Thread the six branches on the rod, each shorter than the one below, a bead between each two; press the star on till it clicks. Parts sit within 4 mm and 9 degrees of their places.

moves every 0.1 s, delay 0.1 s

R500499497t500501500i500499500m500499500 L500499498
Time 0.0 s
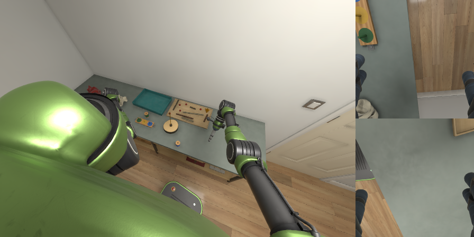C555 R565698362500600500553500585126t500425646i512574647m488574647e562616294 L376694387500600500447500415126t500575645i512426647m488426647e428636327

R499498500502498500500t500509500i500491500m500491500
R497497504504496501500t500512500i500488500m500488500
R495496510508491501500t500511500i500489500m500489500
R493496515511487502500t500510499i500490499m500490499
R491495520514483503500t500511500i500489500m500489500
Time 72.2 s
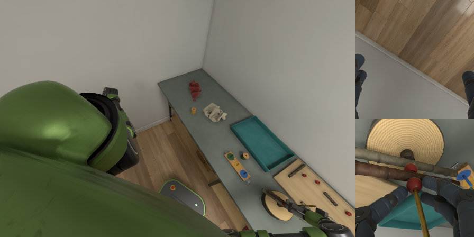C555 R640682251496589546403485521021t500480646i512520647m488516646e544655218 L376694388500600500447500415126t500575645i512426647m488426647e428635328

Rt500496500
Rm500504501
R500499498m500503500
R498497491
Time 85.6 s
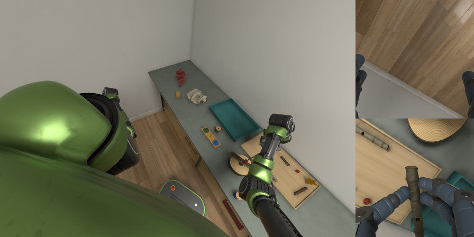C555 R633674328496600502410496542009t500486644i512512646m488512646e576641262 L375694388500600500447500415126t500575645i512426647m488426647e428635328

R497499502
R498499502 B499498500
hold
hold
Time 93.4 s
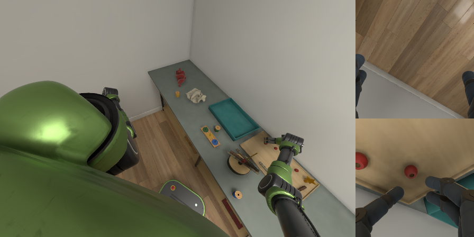C555 R666703346491589545401486509029t500477645i512522647m488522647e593633262 L375694388500600500447500415126t500575645i512426647m488426647e427635328

hold
R500503499500504500500
R500507499500507500500
R500511499500507500500
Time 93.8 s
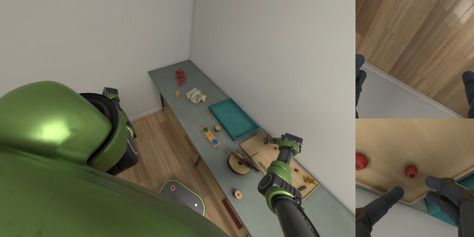C555 R666704346493589545402486512029t500477645i512522647m488522647e593632263 L375694388500600500447500415126t500575645i512426647m488426647e427635328

R500513499
R500515499
R499515499t500504500i500495500m500496500
R500512499t500505500m500495500
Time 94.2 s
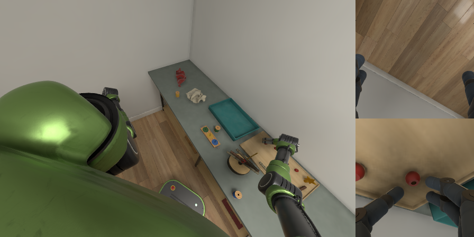C555 R666708346495589545402486516028t500477645i512522647m488522647e594631264 L375694388500600500447500415126t500575645i512426647m488426647e427635328

R500508498t500505500i500494500m500495500
R500504499t500505500i500495500m500495500
Rt500502499i500497499m500498499
Rt500506498i500494498m500495499
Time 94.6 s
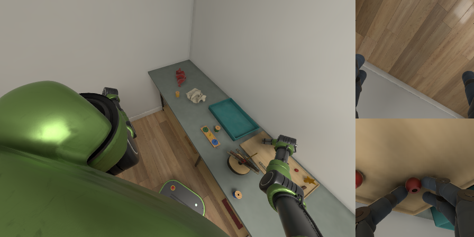C555 R666710347495589545402486516017t500482645i512517647m488516646e595630265 L375694388500600500447500415126t500575645i512426647m488426647e427635328

Rt500510496i500491497m500493497
R500501498t500512495i500490496m500492497
Ri500489496
Rt500509497i500488496m500496499
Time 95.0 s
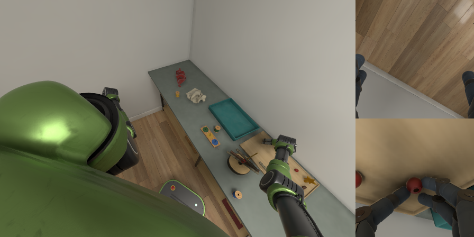C555 R666710347495589545402486516010t500486643i512517646m488509643e595630265 L375694388500600500447500415126t500575645i512426647m488426647e428635328

Rt500508498m500498500
Ri500487496
Ri500488496
Rt500507498i500489497
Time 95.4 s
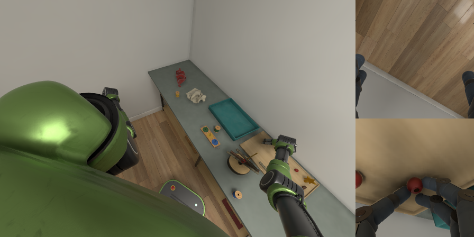C555 R666710347495589545402486516009t500486644i512517646m488507643e595630265 L375694388500600500447500415126t500575645i512426647m488426647e427635328

Rt500506498i500490497m500501501
R500499498t500504499i500491498m500503501
R499492498t500503499
R498481497i500492498m500503501
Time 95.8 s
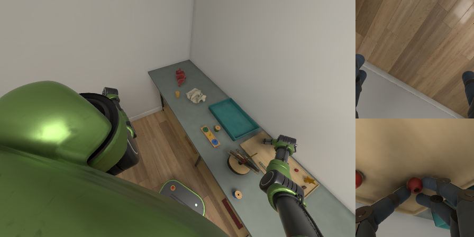C555 R666710346495589545402486516011t500486645i512517647m488509644e595630265 L375694388500600500447500415126t500575645i512426647m488426647e427635328

R493466494500499500500t500501500i500493498m500503501
R486454490500498500500t500499500i500495498m500504501
R475448483500496501500
R466446478500494501500t500501500
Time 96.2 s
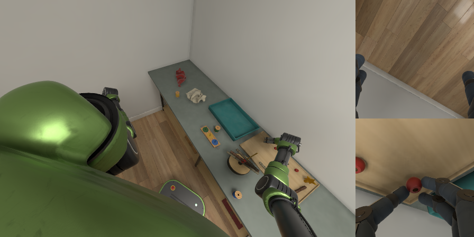C555 R663698344494589545402486515014t500483645i512516647m488513645e589637259 L375694388500600500447500415126t500575645i512426647m488426647e427635328

R460447474500493501500t500504499i500495499m500500501
R457447472500492501500t500507497i500493498m500497499
R456447471500492501500t500508497i500492498m500496499
R455447472500492502500
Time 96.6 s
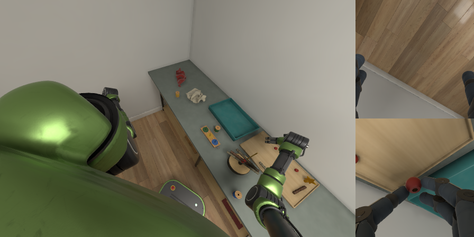C555 R649680336490589544401486507012t500485645i512517647m488511645e580645251 L375694388500600500447500415126t500575645i512426647m488426647e427635328

R455447472500492502500i500491497
R455447472500492502500t500505499
R456448472500492501500t500504499i500492497m500501500
R456448472500492501500t500503499
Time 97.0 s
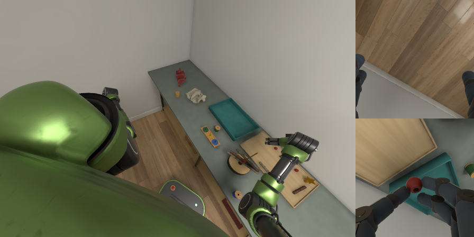C555 R635664328486589544401485499011t500485645i512517647m488510645e574649245 L375694388500600500447500415126t500575645i512426647m488426647e428635328

R455450471500492501500t500503499i500493498m500502501
R453453470500492502500t500502499i500494498
R449461467499492502500
R446469466499492502500
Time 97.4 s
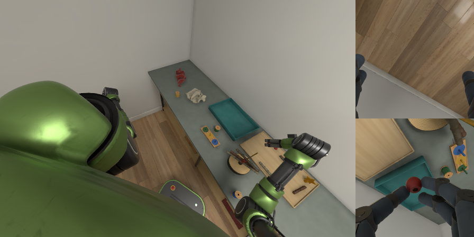C555 R622651320483589543402484492013t500484645i512516647m488512646e570651242 L375694388500600500447500415126t500575645i512426647m488426647e428635328

R447480467499492501500i500493498
R453488470500493501500t500504499
R464495476500495501500
R476499483
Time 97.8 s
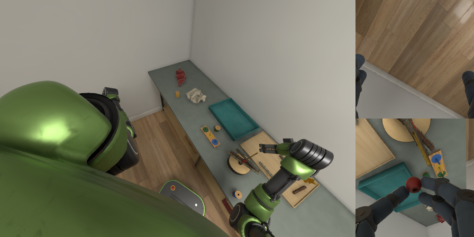C555 R606646310479589541402484485013t500484645i512516647m488512646e563653236 L376694388500600500447500415126t500575645i512426647m488426647e428635328

R486500490t500503499i500494498
Rt500502499i500495498m500502500
R498500497500499501500
Rm500501500
